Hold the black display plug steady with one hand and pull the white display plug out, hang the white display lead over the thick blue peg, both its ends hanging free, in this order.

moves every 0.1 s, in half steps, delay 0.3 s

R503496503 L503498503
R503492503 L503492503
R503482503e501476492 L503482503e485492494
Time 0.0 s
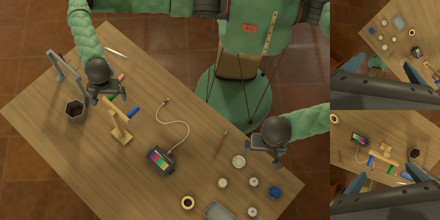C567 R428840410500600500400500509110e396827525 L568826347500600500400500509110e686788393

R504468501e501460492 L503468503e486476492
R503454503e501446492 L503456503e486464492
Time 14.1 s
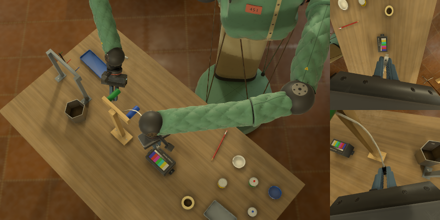C567 R421909439487578439402500521010e408808582 L474864366499600501415500447010e602804387

R521520478490498503500 L498598516521484517500
R522518477490498503500 L492592527520486519500
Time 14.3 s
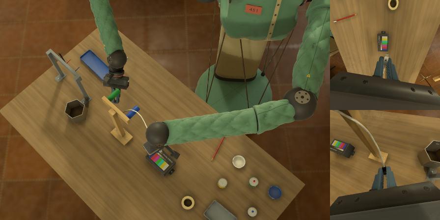C567 R423912436487576436402500520010e407811580 L475875366493599510418500442010e605814386

R522518477491500501500e481512451 L483588536520486519500
R523518475491500501500e476500437 L476586544520484519500
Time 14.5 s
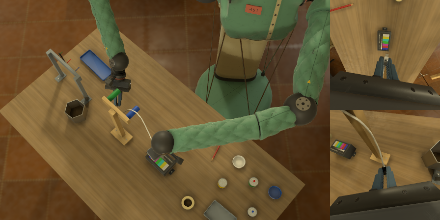C567 R425915434487574433402500519010e406814578 L475886367486597517422500437010e608824386

R524516473492498503500e475496434 L469582550520484521500
R524516471492498503500e478504431 L461578560520484521500
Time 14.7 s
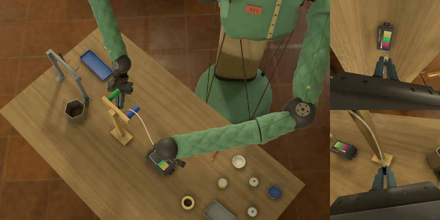C567 R427917431487571431402500519010e405816574 L474897370478595524426500433010e610834387

R524512471493500501500e478498431 L456562562518484520500
R526510472493500501500e478494425 L452554567514486519500
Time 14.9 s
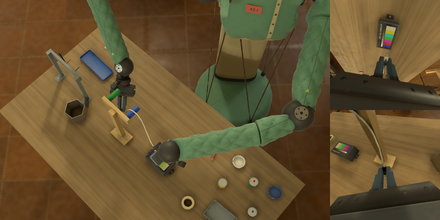C567 R429920428487569428402501518010e402816569 L471906375470591529430500429010e610844389

R526508474493498501500e481492424 L451546569512488518500
R522504477493498501500e484492431 L454532561510490517500
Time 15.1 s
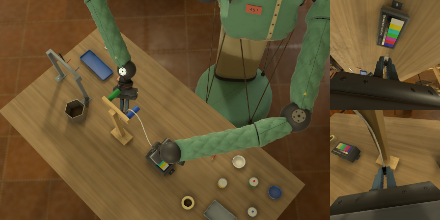C567 R432921424487567427402500518010e401816563 L466914381462586534434500425010e610852392

R518506481 L465526551509492514500
R515502484497500501500 L474518539507492509500
